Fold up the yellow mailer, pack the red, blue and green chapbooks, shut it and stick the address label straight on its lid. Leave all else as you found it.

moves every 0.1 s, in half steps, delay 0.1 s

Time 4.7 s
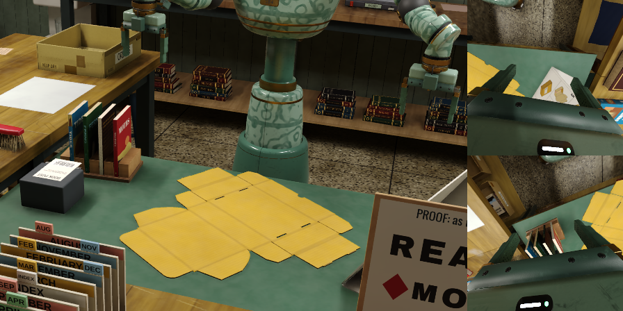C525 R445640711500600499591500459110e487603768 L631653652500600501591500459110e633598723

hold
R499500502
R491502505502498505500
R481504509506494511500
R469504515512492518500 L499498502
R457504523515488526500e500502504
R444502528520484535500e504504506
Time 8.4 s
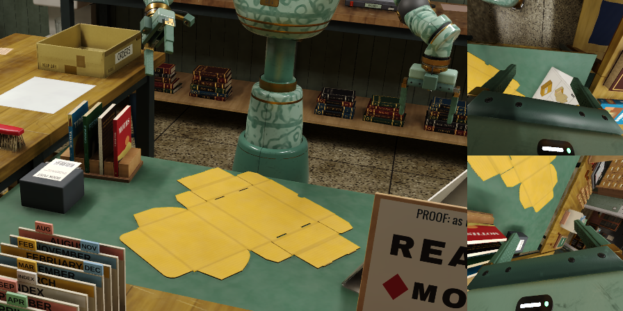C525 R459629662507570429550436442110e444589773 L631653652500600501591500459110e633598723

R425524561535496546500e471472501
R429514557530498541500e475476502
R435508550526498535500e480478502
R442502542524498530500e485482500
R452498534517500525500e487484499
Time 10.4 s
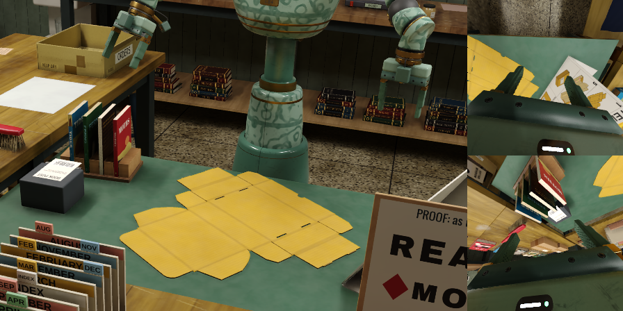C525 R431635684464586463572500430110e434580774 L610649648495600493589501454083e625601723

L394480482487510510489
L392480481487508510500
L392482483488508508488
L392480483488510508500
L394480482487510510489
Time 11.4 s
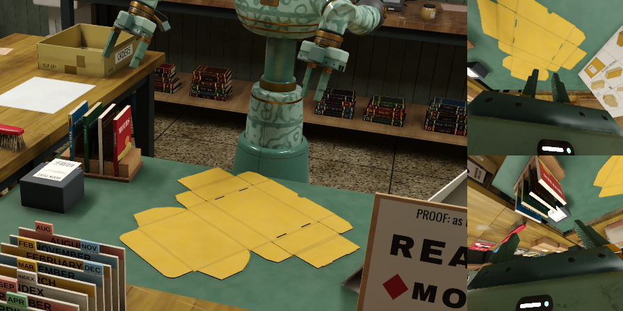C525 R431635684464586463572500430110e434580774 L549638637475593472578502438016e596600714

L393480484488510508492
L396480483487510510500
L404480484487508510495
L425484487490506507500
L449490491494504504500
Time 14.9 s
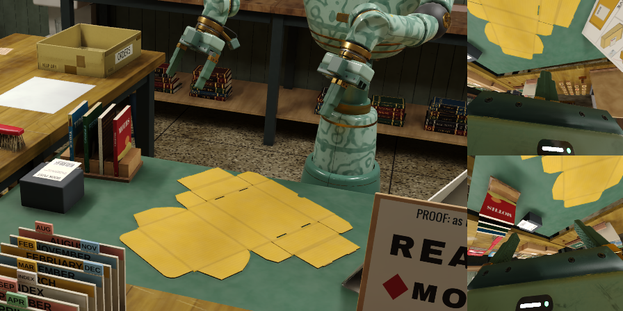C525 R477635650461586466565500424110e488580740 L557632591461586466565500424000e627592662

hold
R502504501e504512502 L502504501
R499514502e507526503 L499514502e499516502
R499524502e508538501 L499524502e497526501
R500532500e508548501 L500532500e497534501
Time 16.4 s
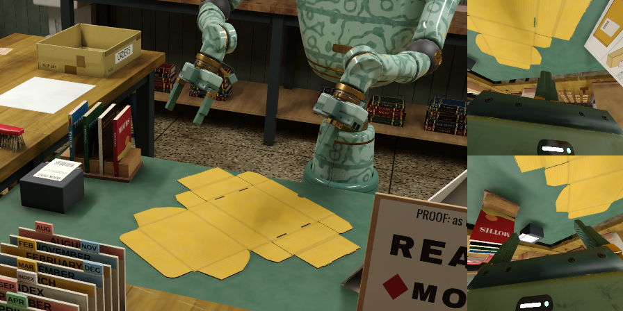C525 R476661650461586466565500424110e493613741 L557658591461586466565500424000e626619663

R500542500e504548500 L500542500e498544499
R500538500e503548499 L502538501e498544499
R502538501e503548499 L501536503e498544499
R502538501e503548499 L499536502e498544499
R500540500e503550499 L500540500e498544499
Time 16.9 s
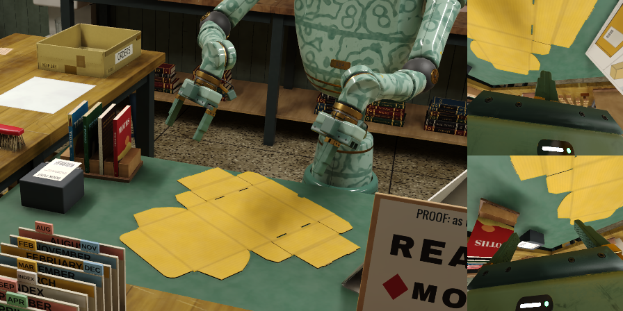C525 R477671650461586466565500424110e493623741 L557668591461586466565500424000e626629663

R500538500e503550499 L500540500e498546499
R499538502e503550499 L500540500e498546499
R499540502e503550499 L502540501e499546497
R502542501e504550500 L502540501e499546497
R502538501500500500500e505550498 L500538500e498546499
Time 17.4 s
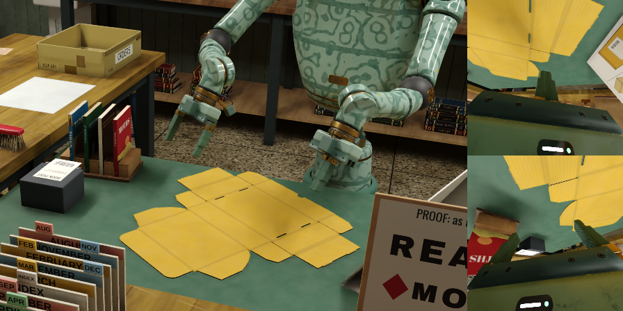C525 R476682650461586467565500424110e494637741 L557679591461586466565500424000e626641663

R502538501e505552498 L500540500e498546499
R500538500e505552498 L500538500e498546499
R500538500e505552498 L502536501e498546499
R502538501e507554499 L501538503e498548499
R499536502e507554499 L499536502e498548499
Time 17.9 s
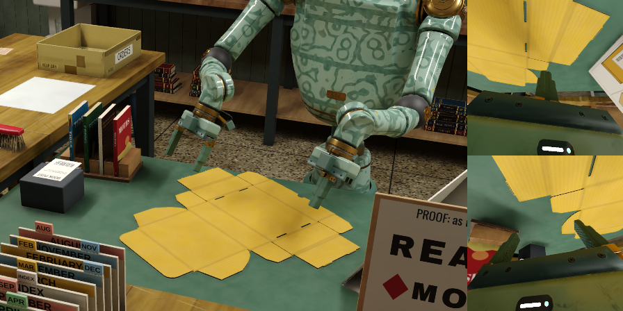C525 R477693650461586467565500424110e496651741 L557690591461586466565500424000e626654662

R500528500e508554497 L500528500e496546498
R502520501e511546496 L500520500e496538498
R502510501e514532497 L500510500e496522498
Re512514499
L501498503
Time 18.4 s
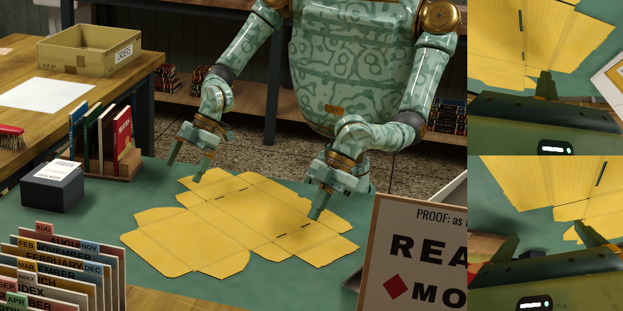C525 R477699650461586467565500424110e498663741 L557697591461586466565500424000e625664662

hold
hold
hold
R500502500500500500460 L494502484499500502500
R500506500500500500460 L484502467496500505500
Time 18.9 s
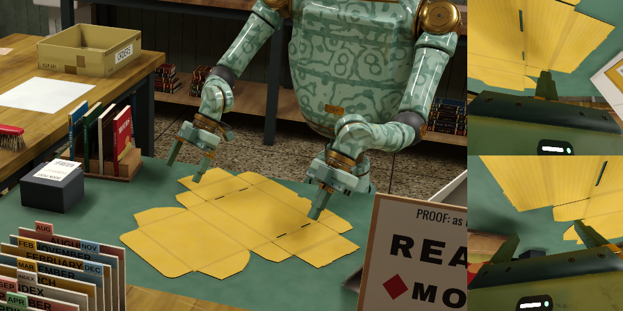C525 R477699650461586467565500424110e499664741 L557696591461586466565500424000e625664662

R501510498500500500460 L475504452493500506500
R501512498500500500460 L472510444492500508500
R501512498500500500460 L472516444492500509500
R502514501500500500470 L473524447493500510500
R502518501 L477534453494500508500
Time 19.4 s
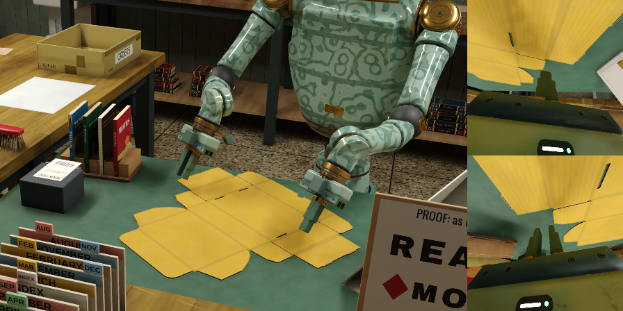C525 R477702650461586467565500424013e499664740 L550699579456581462565500424000e621656655

R500522500 L482540462493500506500
R501528498 L490540478
R502532501 L497534492
R504532502 L500530500
R501528503 L501524503
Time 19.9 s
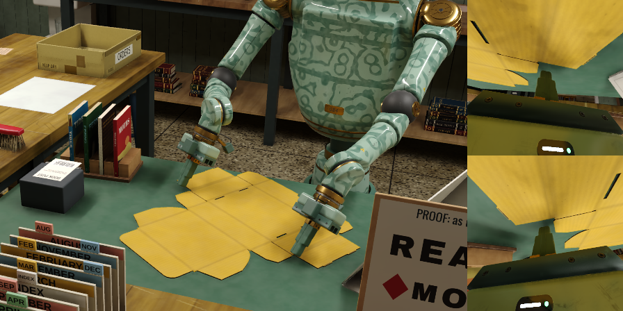C525 R477709649461586467565500424000e500665740 L546709570453578459565500424000e613644648

R502520501 L501514503
L498508499
R502522501
hold
hold
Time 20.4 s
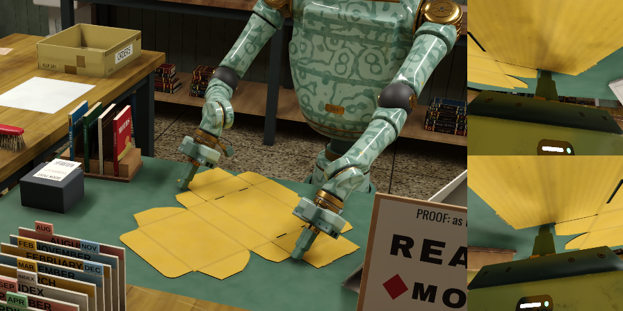C525 R477710650460585465565500424000e501665741 L547711571453578459565500424000e611640647

B498495505
B494486514
B489476525
B486467533
B484461539
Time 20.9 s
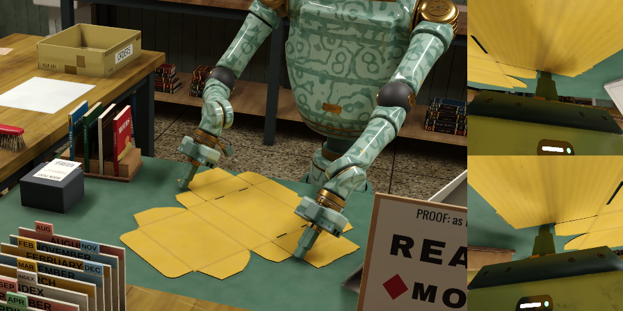C525 R477710649461585464567500426000e497665742 L549711573454577456568500427000e611640652

B483459541
B483459541
B483461539
B485466534
B489474526
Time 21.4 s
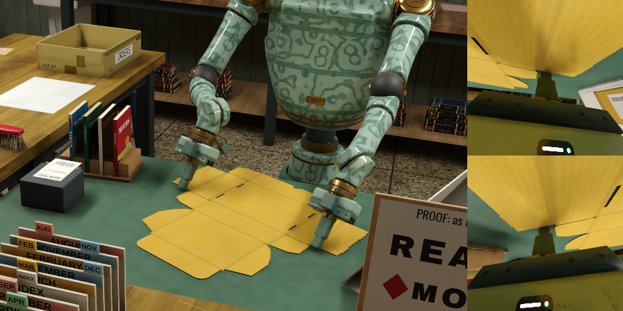C525 R477710649467585458578500437000e484665744 L561711585461577450578500438000e609640672

B493483517
B497493507
hold
hold
hold
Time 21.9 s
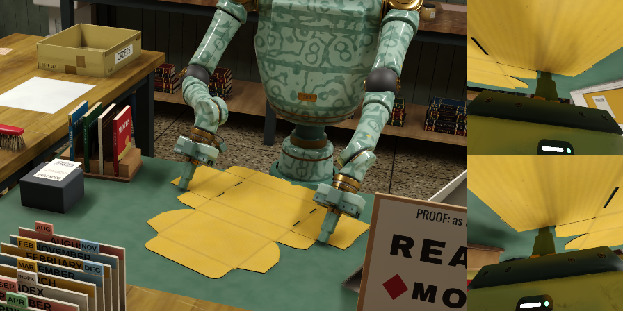C525 R478710649469584456581500441000e479665744 L564711590464577448582500442000e608640680

hold
R502504501503496499500 L513504506503498497500
R505506502506490496500 L526506516508494497500
R510506507506488496500 L539508537509490495500
R516506514503486497500 L548508556509486495500
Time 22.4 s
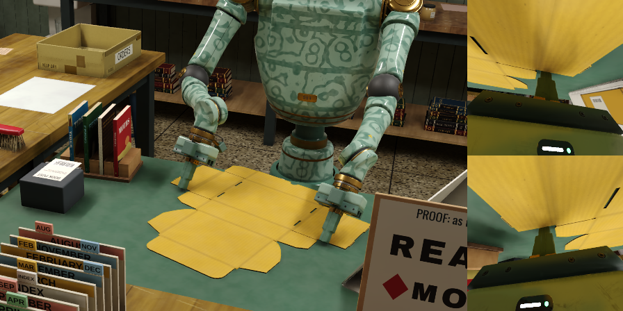C525 R478710649471585457583500444000e478665744 L566712591465579449583501444000e612646682

R519506517503484497500 L549508567507482494500
R518506514505482498500 L547506573508482492500
R518506514505482498500 L545506572510482493500
R520506515505482498500 L545506572511482496500
R523506517503484497500 L545506572511482496500
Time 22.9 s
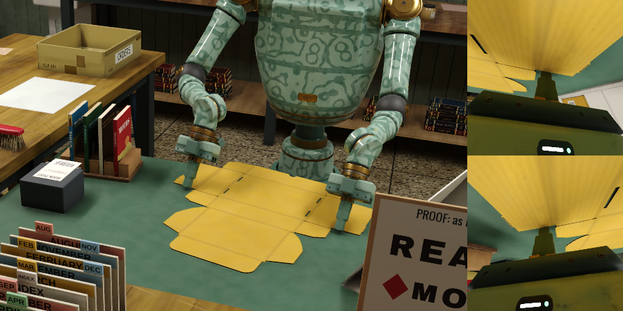C525 R481710651478586455590500456000e476664747 L577712606475582449590500456000e622666699

R523506517503484497500 L545506572511482494500
R524506515505482498500 L543506571511482494500
R524506515505482498500 L542506569511484496500
R523506512505486498500 L535506559511486496500
R519504511503490497500 L526504546508490497510
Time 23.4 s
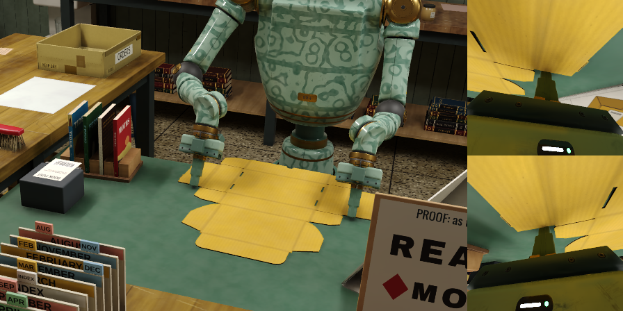C525 R486710654485587454596500470000e473664750 L587712624485586452595500470000e626675715

R514484508503494497500 L514484528508494497506
R509460508505498498500 L503462514511496496516
R519448530515500496500 L484456517518498495500
R536456562525500493500 L469470532527500492528
R546470579525500493500e495502511 L461480540533500490500
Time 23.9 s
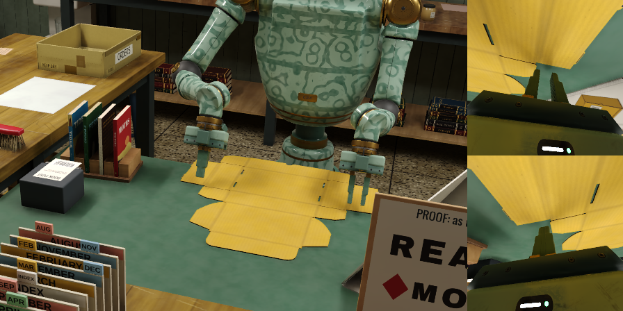C525 R490704659489590459597500475000e472663750 L589706631489591459597500475022e620675718

R549482583519500495500 L457484543532500492500e428474484
R532494556512500497500 L472490529522500494500e475484482
R514498523 Le526498476
Le553502473
Le561500470
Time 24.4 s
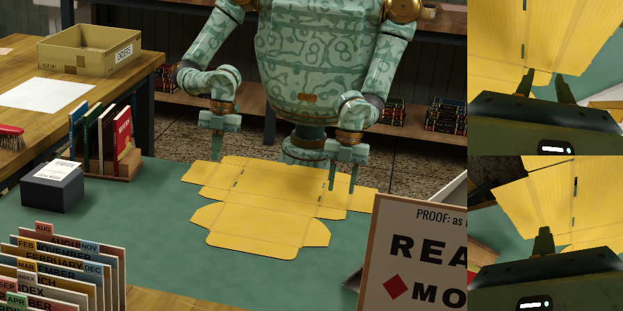C525 R499699674493595471597500475000e472664753 L581702639495598479597500475042e611671713

R506500511502500501500 L492498508504500500524e545496472
R530500541503500499500 L467498531514500497500e489492486
R553500569503500499500 L443498551522500494533e439488506
R566500579503500499500 L426500564522500494500e422488518
R571502577503500499500 L424504565518500495517e431488524
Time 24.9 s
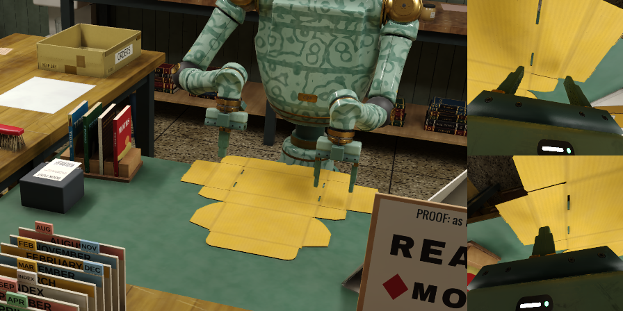C525 R505699682493596473597500475000e473666757 L575702645497599488597500475086e613670709

R575504574504500500500 L428510560514500497500e453490517
R576504570 L440518548512500499500e478494506
R577506564 L464532528e501500498
R569506556 L486540511e515504496
R555506544 L498538504e519504495
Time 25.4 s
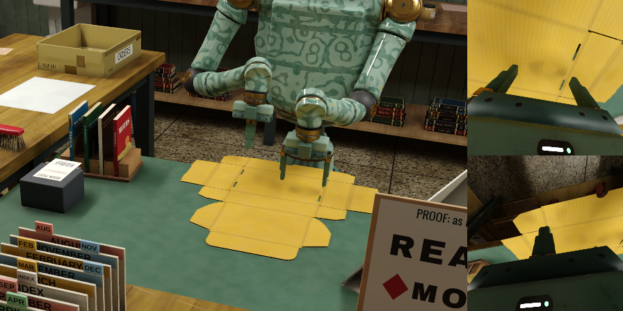C525 R524700701493596475597500475000e482673765 L558706658500600500597500475103e603668712

R536504529 L500532500e516504494
R518502514 L500528500
L502528501
L502530501
hold
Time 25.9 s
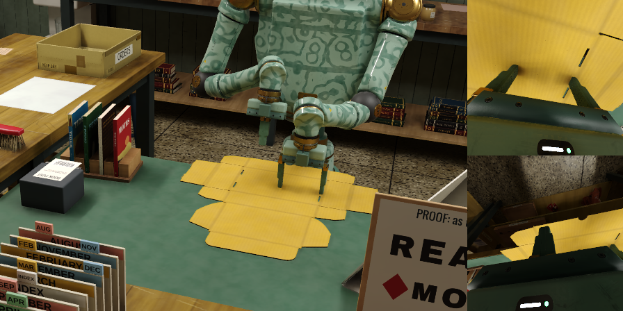C525 R533701708493596475597500475000e488675768 L558712659500600499597500475103e605668711

hold
hold
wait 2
R499500493
R497500492
hold
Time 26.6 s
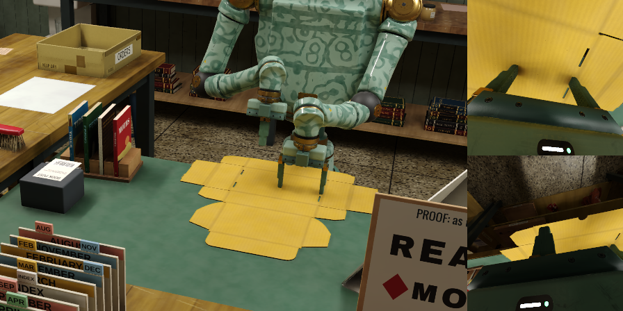C525 R533701708493597475597500475000e488676767 L558712659500600500597500475103e605668711

hold
R502504496
R513518499503500499500
R523534501503502499500
R526554496497502501500
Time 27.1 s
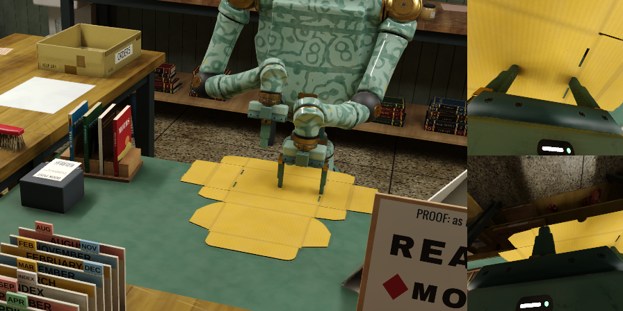C525 R535703708494597476597500475000e488676767 L558712659500600500597500475103e605668711

R524566489488502503500
R515558485478500506500
R506540481471500507500
R498522475471498507500
R495508472476498505500
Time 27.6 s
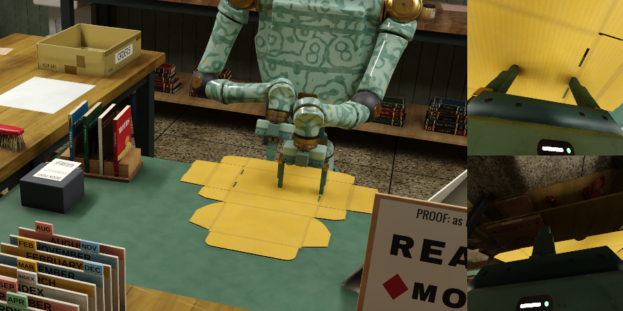C525 R539717705488591460596501473000e486675767 L558712659500600500597500475103e605668711

R494482478486500503500e491494492
R494458484
R495446482
R494446478
R493448471
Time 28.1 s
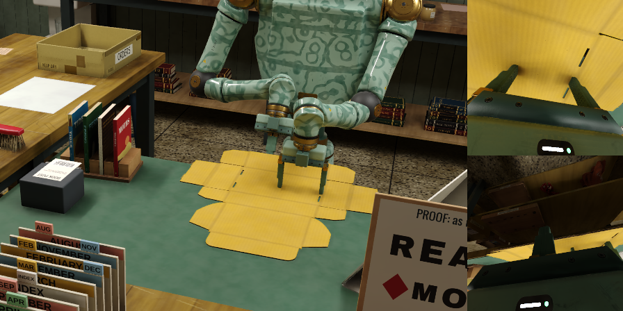C525 R538709701487587452596500473000e485674766 L557712658500600500597500475103e605668711

R493452462e513502475
R488462453
R486474446
R484488443505500498500
R484498441510500498500
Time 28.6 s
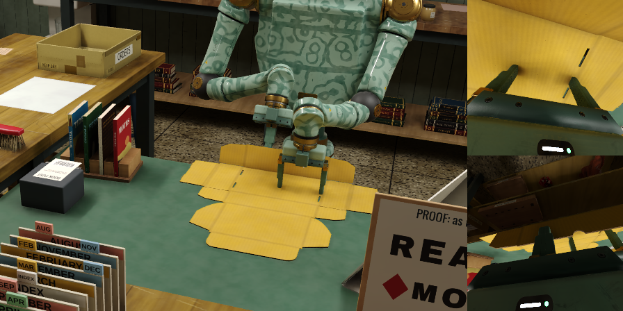C525 R536699691487587452596500474000e488675760 L557712658500600500597500475103e605668711

R485512445517500496500e503488453
R485524450520500494500
R487532459518500495500
R490534472512500497500
R494526484
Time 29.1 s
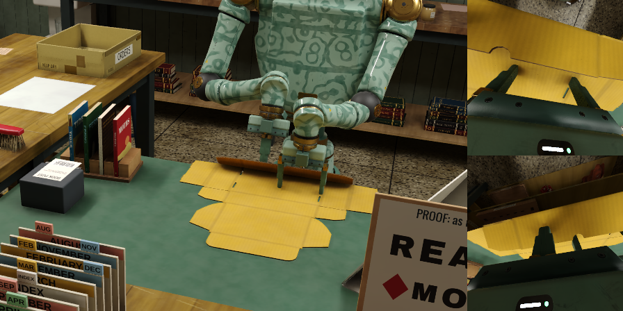C525 R532704679491593465597500474000e490672750 L557712658500600500597500476103e605668711

hold
hold
hold
hold
hold
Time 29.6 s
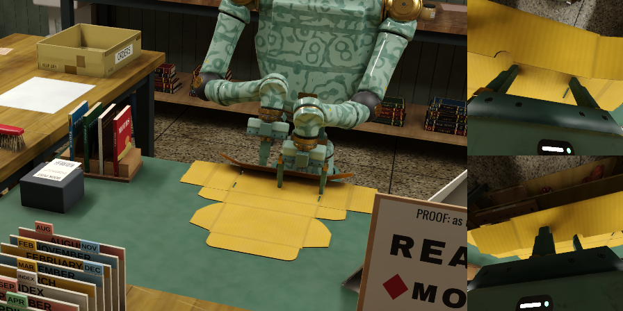C525 R532705679491594466597500474000e490671749 L557712658500600499597500476103e605668710

hold
hold
hold
R501498512
R506484531503498499500
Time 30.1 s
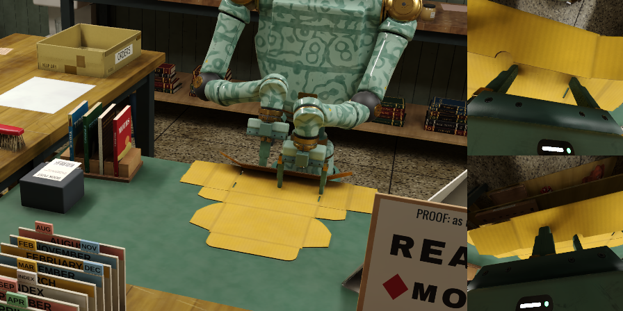C525 R532705679491594466597500474000e490671749 L557712658500600499597500476103e605668711

R509486554505498498500
R505496568512500499500
R495508566522500494500
R480516555530500491500
R453522547529500493500
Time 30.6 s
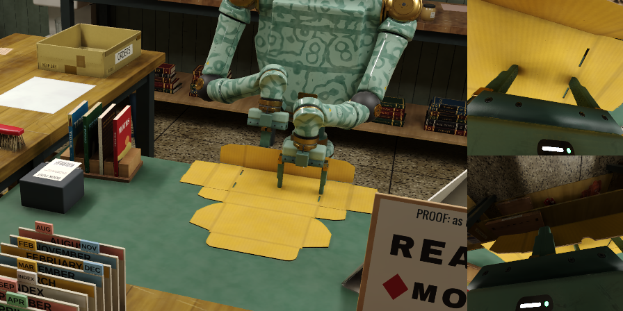C525 R533703694494597476597499475000e491675757 L557712658500600500597500476103e605668711

R429526543519500495500
R413524523502500496500
R408518495485502495500
R423510462480502487500
R444502438484500478500
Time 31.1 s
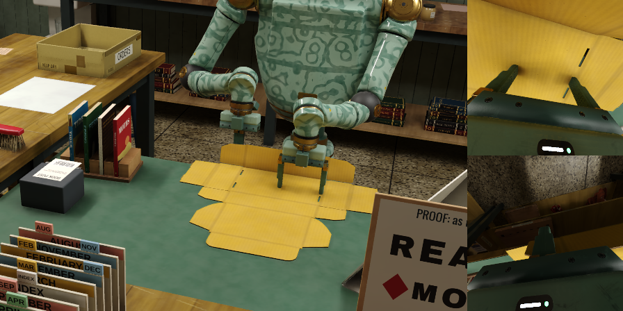C525 R513708700500598479596495474000e477671770 L557712658500600500597500476103e605668711

R471496426495498476500
R496492424505498478500
R522492429515498485500
R542494440524496495500
R556496457527496508500
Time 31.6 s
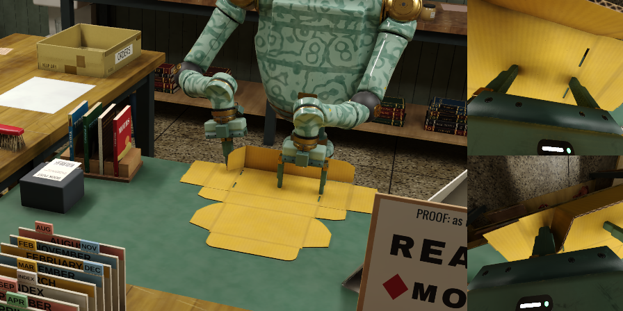C525 R511707682517597482594479475000e473667760 L557712658500600500597500476103e605668711

R561496474526498516500
R561496494517498521500
R557500510510498522500
R546506520504500515500
R533508523
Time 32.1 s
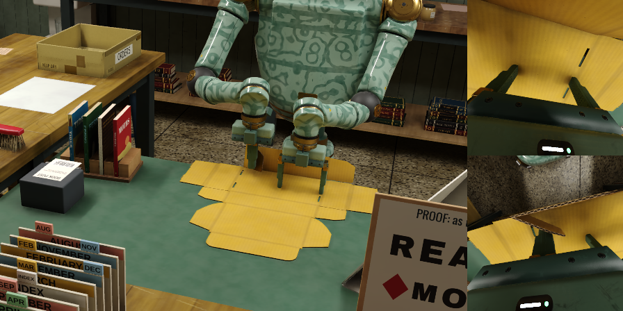C525 R526706679502600499597498475000e485665739 L557712658500600500597500476103e605668711

R518506514502500501500
R505504504
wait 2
R499502497
hold
R501504498
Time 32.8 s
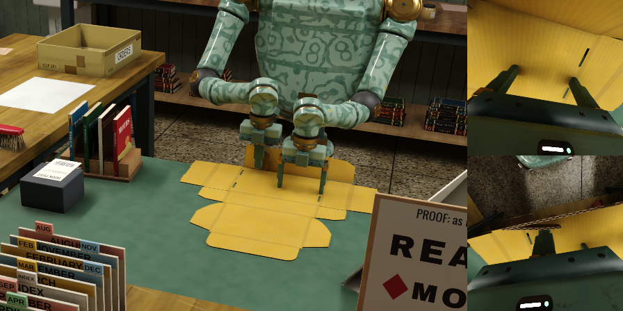C525 R530707682500600500597500475000e487666739 L557712658500600500597500476103e605668711

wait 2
R499502497
hold
R495500496
R485494485
R467488475
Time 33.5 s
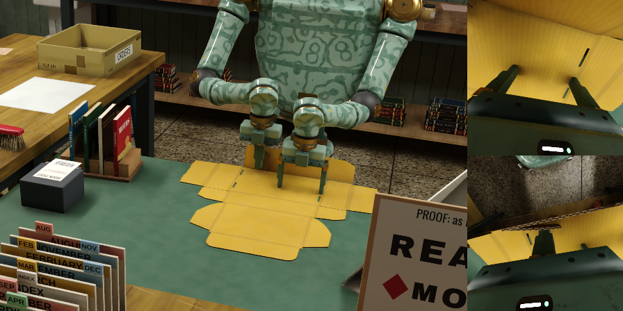C525 R529707682500600500597500475000e487666739 L557712658500600500597500476103e605668711

R442480477
R419474484500500500517
R415466480e455478504
R422462468500500500540e466476492
R444476449501500498527e490478478
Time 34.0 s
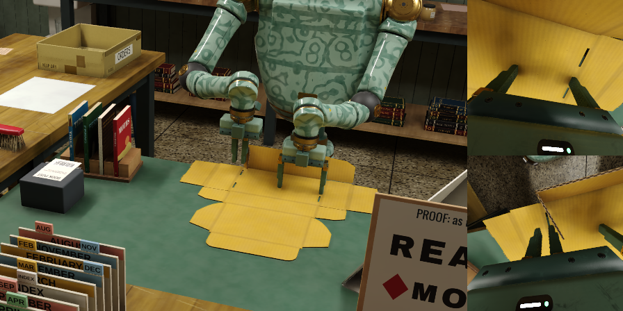C525 R511699677500600500597499475032e476660738 L557712658500600500597500476103e605668711

R462496433500500496529e513484464
R472508420498500495500e528486456
R473514412498500495512
R475528413498500495500
R477542422
